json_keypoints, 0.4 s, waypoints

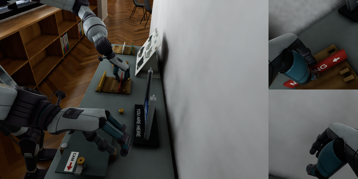R 579 -623 274, 59 -27 -76, 69 -32 65, 29, tips 21 33 153, 30 83 154, 6 83 155. L 664 49 45, -1 0 -100, -98 21 1, 3, tips 22 -46 153, 30 -69 155, 5 -70 154. Base. Camera 554 -896 663, 17 79 -58, 98 -16 7
{"right": {"points": [507.7, -590.2, 365.1, 562.2, -615.3, 258.2, 596.0, -630.9, 290.5], "thumb": [21.3, 33.4, 152.8], "index": [29.7, 83.1, 154.4], "middle": [5.5, 83.0, 154.6]}, "left": {"points": [665.4, 49.1, 164.9, 652.5, 51.8, 45.0, 675.2, 47.1, 44.7], "thumb": [21.6, -46.2, 153.0], "index": [29.8, -69.4, 154.8], "middle": [5.4, -70.1, 154.4]}, "base": [0.0, 0.0, 0.000]}

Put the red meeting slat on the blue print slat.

{"right": {"points": [507.7, -590.2, 365.2, 562.2, -615.3, 258.4, 595.9, -630.8, 290.5], "thumb": [21.5, 33.4, 152.6], "index": [29.7, 82.7, 154.4]}, "left": {"points": [676.1, 3.2, 317.1, 665.8, 6.2, 197.1, 685.3, 2.1, 197.0], "thumb": [22.7, -58.6, 148.7], "index": [29.4, -59.9, 151.6], "middle": [5.7, -65.5, 152.3]}, "base": [0.1, 0.0, 0.000]}
